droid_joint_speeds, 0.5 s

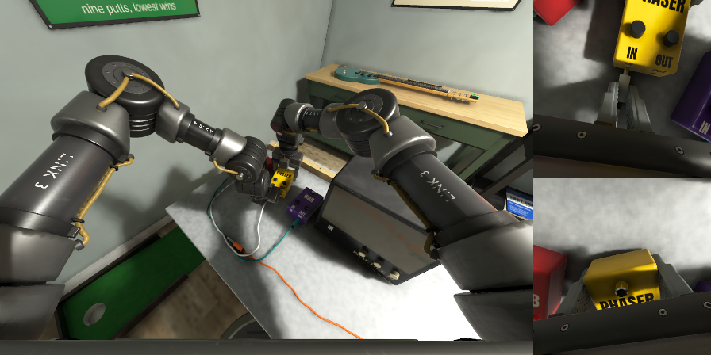R joints 98 -6 -129 50 -62 30 -5, 649 -78 19, 1 0 -100, -41 -91 0, 74. L joints 105 1 -123 108 -50 -24 -10, 530 -5 30, 45 -20 -87, -40 -92 0, 13. Torso joints 673. Base. Camera 129 0 549, 69 0 -72, 0 -100 0

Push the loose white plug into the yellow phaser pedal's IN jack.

[0.00, 0.00, 0.01, 0.01, 0.00, -0.01, 0.01, 0.42, -0.01, -0.02, 0.01, -0.15, 0.03, 0.08, -0.10, 1.00, 0.000, 0.000, 0.000, 0.000]
